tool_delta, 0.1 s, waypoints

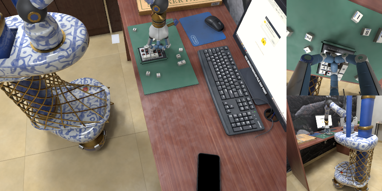R 35 885 812, 0 100 0, -2 0 -100, 4, tips 0 -10 132, 8 5 132, -8 5 132. Base. Camera 1672, -4 85 52, 100 4 0

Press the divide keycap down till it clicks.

R500500499500500501502t500498500i502501500m498501500 B500500500
